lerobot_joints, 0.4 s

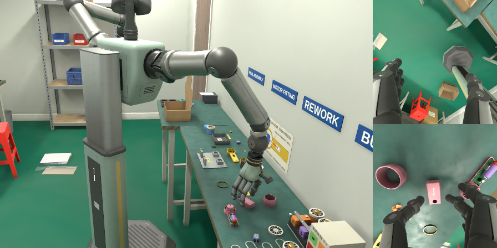R joints 43 112 -97 103 -39 7 -91, 151 -637 49, -3 4 -100, -99 11 4, 43, tips 0 -31 145, 23 55 148, 0 30 147, -23 50 147. L joints 19 135 -16 129 -66 36 -146, 314 463 375, 0 0 -100, 0 -100 0, 126, tips 0 76 145, 23 -74 147, 0 -74 147, -23 -74 147. Torso joints 796. Base. Camera -759 -1164 727, 67 65 -35, 71 -71 4
{"right_j1.pos": 43.2, "right_j2.pos": 111.6, "right_j3.pos": -96.9, "right_j4.pos": 103.4, "right_j5.pos": -39.0, "right_j6.pos": 7.2, "right_j7.pos": -90.9, "right_grip.pos": 34, "right_thumb_x.pos": 0.0, "right_thumb_y.pos": -31.1, "right_thumb_z.pos": 144.9, "right_index_x.pos": 23.0, "right_index_y.pos": 55.4, "right_index_z.pos": 148.2, "right_middle_x.pos": 0.0, "right_middle_y.pos": 29.6, "right_middle_z.pos": 146.5, "right_ring_x.pos": -23.0, "right_ring_y.pos": 49.5, "right_ring_z.pos": 147.3, "left_j1.pos": 18.6, "left_j2.pos": 134.5, "left_j3.pos": -16.1, "left_j4.pos": 129.5, "left_j5.pos": -65.8, "left_j6.pos": 36.1, "left_j7.pos": -146.5, "left_grip.pos": 100, "left_thumb_x.pos": 0.0, "left_thumb_y.pos": 75.7, "left_thumb_z.pos": 144.9, "left_index_x.pos": 23.0, "left_index_y.pos": -74.1, "left_index_z.pos": 146.5, "left_middle_x.pos": 0.0, "left_middle_y.pos": -74.1, "left_middle_z.pos": 146.5, "left_ring_x.pos": -23.0, "left_ring_y.pos": -74.1, "left_ring_z.pos": 146.5, "t1.pos": 796.1, "forward.pos": 0.0, "left.pos": 0.0, "turn_left.pos": 0.0}

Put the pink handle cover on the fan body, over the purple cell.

{"right_j1.pos": 42.5, "right_j2.pos": 108.5, "right_j3.pos": -99.2, "right_j4.pos": 100.7, "right_j5.pos": -36.0, "right_j6.pos": 7.4, "right_j7.pos": -91.0, "right_grip.pos": 34, "right_thumb_x.pos": 0.0, "right_thumb_y.pos": -30.7, "right_thumb_z.pos": 144.9, "right_index_x.pos": 23.0, "right_index_y.pos": 51.0, "right_index_z.pos": 147.1, "right_middle_x.pos": 0.0, "right_middle_y.pos": 29.8, "right_middle_z.pos": 146.5, "right_ring_x.pos": -23.0, "right_ring_y.pos": 48.5, "right_ring_z.pos": 146.7, "left_j1.pos": 18.6, "left_j2.pos": 134.5, "left_j3.pos": -16.1, "left_j4.pos": 129.5, "left_j5.pos": -65.8, "left_j6.pos": 36.1, "left_j7.pos": -146.5, "left_grip.pos": 100, "left_thumb_x.pos": 0.0, "left_thumb_y.pos": 75.7, "left_thumb_z.pos": 144.9, "left_index_x.pos": 23.0, "left_index_y.pos": -74.1, "left_index_z.pos": 146.5, "left_middle_x.pos": 0.0, "left_middle_y.pos": -74.1, "left_middle_z.pos": 146.5, "left_ring_x.pos": -23.0, "left_ring_y.pos": -74.1, "left_ring_z.pos": 146.5, "t1.pos": 796.2, "forward.pos": -0.1, "left.pos": -0.1, "turn_left.pos": 0.0}
